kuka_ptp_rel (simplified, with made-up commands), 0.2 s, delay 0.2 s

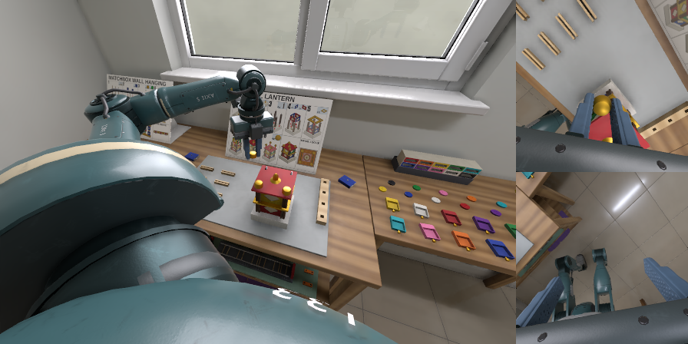R joints 144 48 -113 110 -52 97 -123, 361 -208 382, 0 0 -100, 0 -100 0, 110. L joints 60 82 -51 110 -91 99 95, 380 420 192, 0 0 -100, 93 -37 0, 23. Torso joints 336. Base. Head 48 42. Camera 85 62 530, 49 56 -67, 75 -66 0

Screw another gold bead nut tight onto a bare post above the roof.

R: PTP_REL {A1 0.02, A2 0.00, A3 0.01, A4 0.07, A5 0.01, A6 -0.03, A7 0.06}
L: PTP_REL {A1 1.22, A2 -2.61, A3 -2.52, A4 0.88, A5 -0.72, A6 -0.53, A7 9.49}
L: GRIP(0.3)
